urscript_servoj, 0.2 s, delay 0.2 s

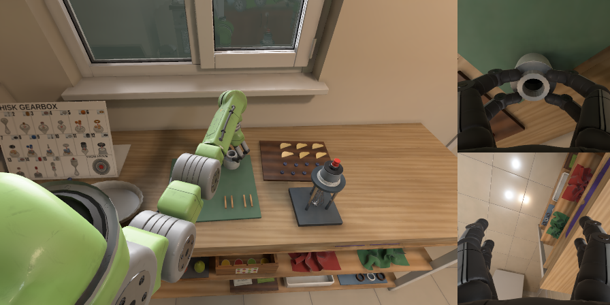R joints 30 0 95 23 109 161 28, 473 -425 185, 0 0 -100, 64 77 0, 126, tips 18 -74 147, 18 74 147, -18 74 147, -18 -74 147. L joints 12 38 35 25 42 -122 -68, 652 316 58, 0 0 -100, 15 99 0, 31, tips 19 23 130, 18 -24 131, -18 -24 131, -18 24 131. Torso joints 701. Base. Head 28 46. Camera 106 38 710, 61 33 -72, 47 -88 0
servoj([0.5285, -0.0036, 1.6575, 0.3976, 1.8942, 2.8110, 0.4897]) # right
rq_move(0) # right
set_thumb([0.018, -0.074, 0.147]) # right
set_index([0.018, 0.074, 0.147]) # right
set_middle([-0.018, 0.074, 0.147]) # right
set_ring([-0.018, -0.074, 0.147]) # right
servoj([0.2048, 0.6639, 0.6194, 0.4341, 0.7326, -2.1281, -1.1898]) # left
rq_move(193) # left
set_thumb([0.019, 0.023, 0.130]) # left
set_index([0.018, -0.024, 0.131]) # left
set_middle([-0.018, -0.024, 0.131]) # left
set_ring([-0.018, 0.024, 0.131]) # left
set_torso([0.701])
set_base([0.000, 0.000, 0.0000])
set_head([0.4888, 0.7986])

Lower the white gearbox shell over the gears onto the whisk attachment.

rq_move(192) # left
set_thumb([0.019, 0.024, 0.130]) # left
set_index([0.018, -0.021, 0.131]) # left
set_middle([-0.018, -0.018, 0.131]) # left
set_ring([-0.018, 0.018, 0.131]) # left
set_base([0.000, 0.000, -0.0001])
